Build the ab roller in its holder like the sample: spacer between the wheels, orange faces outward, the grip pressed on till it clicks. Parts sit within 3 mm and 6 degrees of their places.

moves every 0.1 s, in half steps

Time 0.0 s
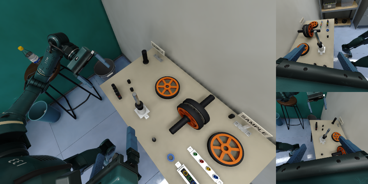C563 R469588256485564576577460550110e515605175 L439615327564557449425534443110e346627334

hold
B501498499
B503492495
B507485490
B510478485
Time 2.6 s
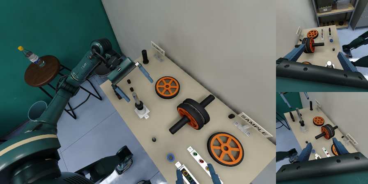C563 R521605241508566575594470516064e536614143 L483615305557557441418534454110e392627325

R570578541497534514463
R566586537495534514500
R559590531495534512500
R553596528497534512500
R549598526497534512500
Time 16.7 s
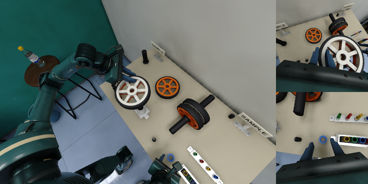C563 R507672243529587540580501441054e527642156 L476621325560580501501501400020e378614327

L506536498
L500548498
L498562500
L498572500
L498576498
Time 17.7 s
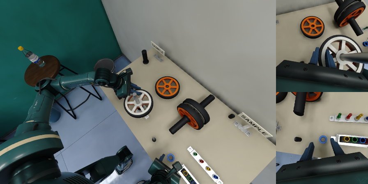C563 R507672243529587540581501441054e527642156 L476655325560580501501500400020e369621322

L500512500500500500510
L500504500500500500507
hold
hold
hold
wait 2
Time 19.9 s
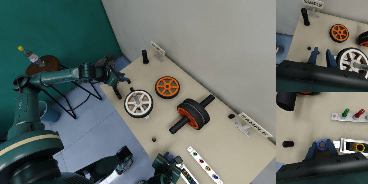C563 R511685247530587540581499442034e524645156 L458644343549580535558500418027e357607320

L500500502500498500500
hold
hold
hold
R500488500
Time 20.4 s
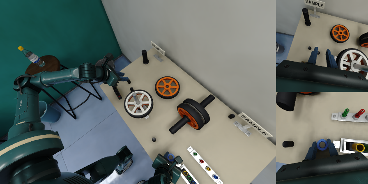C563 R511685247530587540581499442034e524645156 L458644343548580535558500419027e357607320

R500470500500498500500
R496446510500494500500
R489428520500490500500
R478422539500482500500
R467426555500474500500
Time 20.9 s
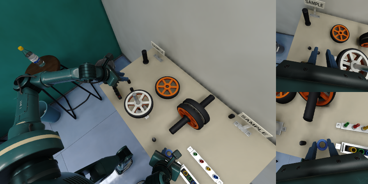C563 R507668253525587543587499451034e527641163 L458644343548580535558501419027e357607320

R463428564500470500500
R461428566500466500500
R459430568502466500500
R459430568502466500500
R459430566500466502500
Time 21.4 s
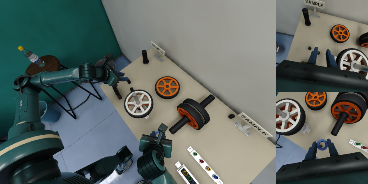C563 R496649271510587549598499481034e528632184 L458644343548580535558501419027e357607320

R459430566500466502500
R459430568502466500500
R459430566502466500500
R459430566500466500500
R459430564500468500500
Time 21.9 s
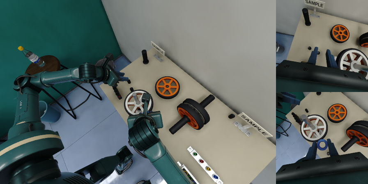C563 R484629289493587549599500513034e524619203 L458644343548580535558501419027e357607320

R461432562502468500500
R465440556502472500500
R474454543502478500500
R483472527500486500500
R493486514
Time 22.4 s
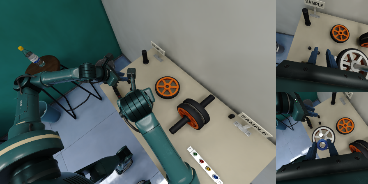C563 R477617301483587547594500534034e516607216 L458644343548580535558500419027e357607320

hold
R500500500502500500500
hold
hold
R498504508
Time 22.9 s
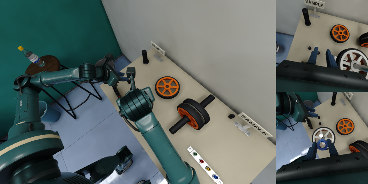C563 R477617301483586547594500534034e515607216 L458644343548580535558500419027e357607320

R493508518
R487512531
R484516537
R489522530500502500500
R493528518
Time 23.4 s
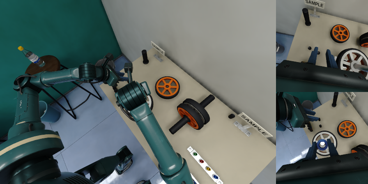C563 R474621308483587547594500533034e511606220 L458644343548580535558500419027e357607320

R496536508500500500500
R500544502
R500558500
R500568498
R500572498e498548490
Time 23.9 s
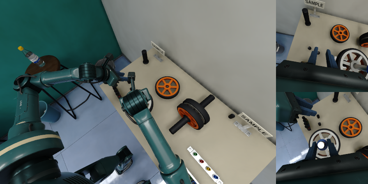C563 R473635309483587547594500533034e511614219 L458644343548580535558500419027e357607320

R500568498
R498556500
R500542500
R500524498
R500512500498500500514
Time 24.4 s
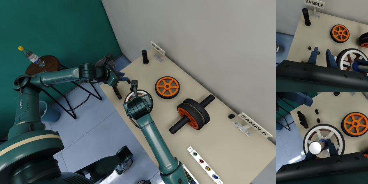C563 R474648309483587547594500533034e510622216 L458644343548580535558500419027e357607320

hold
hold
hold
hold
hold
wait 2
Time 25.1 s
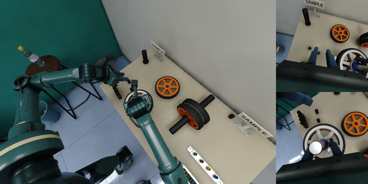C563 R473648309484587546594500533048e510622217 L458644343548580535558500419027e357607320

R505494486 L514504503498498502500
R509484470 L534510506498494502500
R518472449 L560520509496490504500
R523464431 L581526514496486506500
R526468415 L592536512494484508500
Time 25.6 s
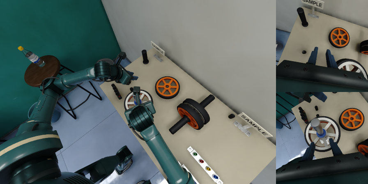C563 R477642297484587547594500533048e517622210 L473648346542583536565500424027e374622324

R524478407 L590546510494484508500
R518490403 L584558510494484506500
R516498407 L576568511494484506500
R511500428 L572572511494484506500
R506500454e512514466 L566568509496484506500
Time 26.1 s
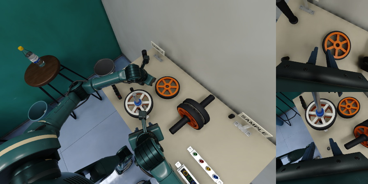C563 R482639275484587547594499533048e528624192 L492664348532588535575499433027e402634321

R503502478 L550552508498488504500
L530532507498492502500
R498500500 L514516505
hold
hold
R500500500
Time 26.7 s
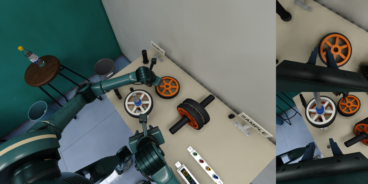C563 R482640273484587547594500533048e528626191 L500672350528589536579500438027e412636318

hold
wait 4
L502506506
L503514512
L507522516500498500500
L509530518
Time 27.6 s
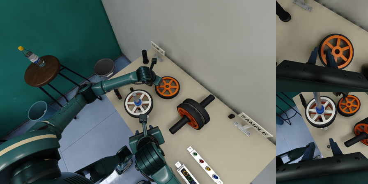C563 R482640273484587547594500533048e528626191 L501675352528589536579500439027e413636318

L509532514
L506534510
L502532504
L500530502
L500520500
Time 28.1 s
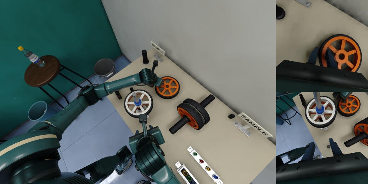C563 R482640273484587547594500533048e528626191 L502683354528589536579500439027e414638316

L500512500
L500506500
hold
hold
L500500500500500500473
hold
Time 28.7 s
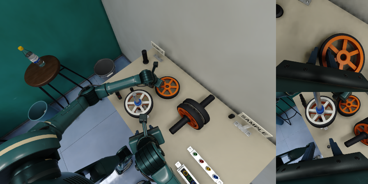C563 R482640273484587547594500533048e528626191 L502685354528589536579500439026e414639316

hold
hold
hold
hold
L498484500
L498464500
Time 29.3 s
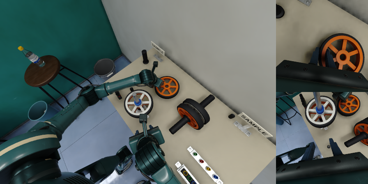C563 R482640273484587547594500533048e528626191 L502683354527589536579501439020e414638316

L494430502500506500500
L484408503500512500500
L472396505498520500500
L464398506498528500500
L458396508500532498500
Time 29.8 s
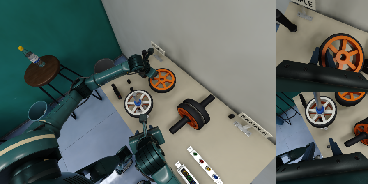C563 R482640273484587547594500533048e528626191 L495658356533589531567501426020e408630322

L456398506500534498500
L454396504500534500500
L456398498500534500500
L465402478498534500500
L474408457498534500500
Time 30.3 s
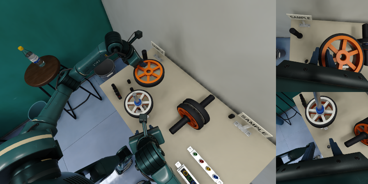C563 R482640273484587547594500533048e528626191 L484631353541589518540500409020e398619327

L481414441500532500500
L483420437500530500500
L488442449498522500500
L494462466498514500500
L499482482498508500500
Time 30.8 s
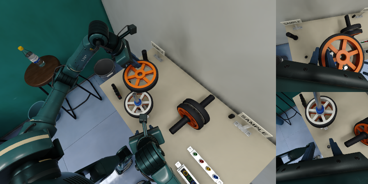C563 R482640273484587547594500533048e528626191 L481615340544589510520501402020e398613329

L500494494
hold
hold
L496502492
L489504481
L480508465498500498500
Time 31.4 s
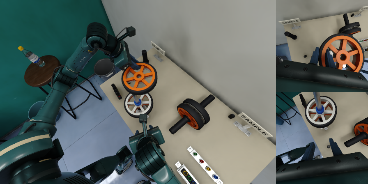C563 R482640273484587547594500533048e528626191 L479616337544589509520501402020e397613329

L474512453
L470514449
L472516453
L480520465
L489524479498500498500
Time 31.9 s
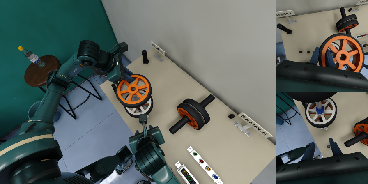C563 R482640273484587547594500533048e528626191 L473621326545589509520500402020e388615328

L494530490
L498538496498500500500
L500550500
L500560502
L500564500
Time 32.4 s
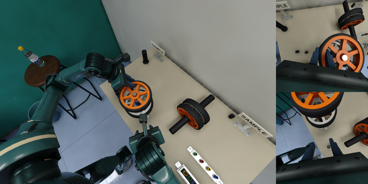C563 R482640273484587547594500533048e528626191 L472633325545589508520499402020e382619326

L500564498
L500552498
L498538500
L500522500
L500512500500500500510
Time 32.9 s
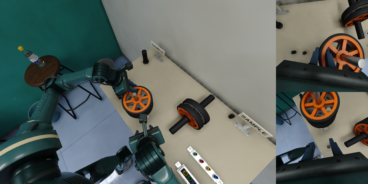C563 R482640273484587547594500533048e528626191 L473646325545589509520500402020e377622324

L500504500500500500508
hold
hold
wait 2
L494486500
L488472499
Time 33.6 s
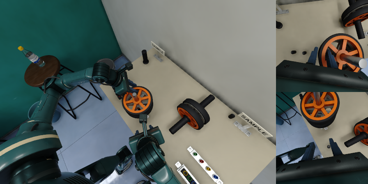C563 R482640273484587547594500533048e528626191 L472645325545589509520500402028e377622324

L484456505500498500500
L483450519502494498526
L490462546502486494500
L499482572504480492500
L508498592506476490500
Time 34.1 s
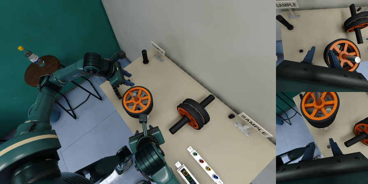C563 R482640272484587547594500533048e528626191 L469635332547587513527500404045e374617325

L513506603506474490500
L515514605506474490500
L515520605507472488500
L513530603507472488500
L512540597507472488500
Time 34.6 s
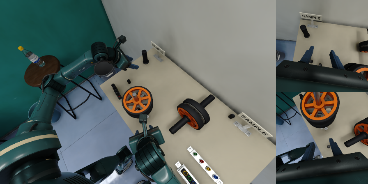C563 R482640273484587547594500533048e528626191 L472639362550581531552501414054e377620325

L512546595508472490500
L512548593508472490500
L510548589506474490500
L508544580506476490500
L507532560506482492500
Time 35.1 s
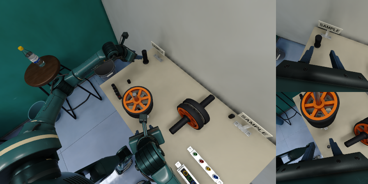C563 R482640273484587547594500533048e528626191 L475651387547574548571500430054e385626324

L506520536504488494500
L503510518
L502504506500498500500
hold
hold
